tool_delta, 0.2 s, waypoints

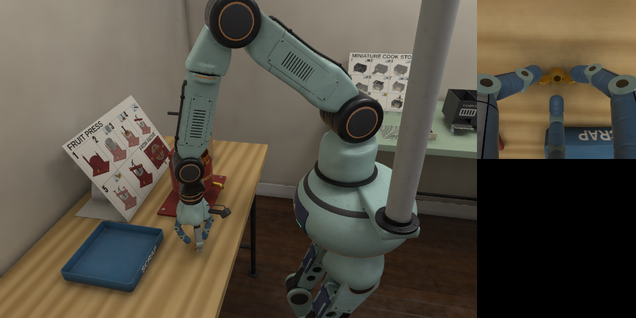R -134 677 688, 0 100 0, -68 0 -73, 36, tips 0 -26 147, 22 13 147, -23 13 147. Base. Camera 1506, -1 51 86, 100 2 0

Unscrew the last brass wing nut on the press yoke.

R494496456500501511509t500494500i505503500m495503500 B500500500
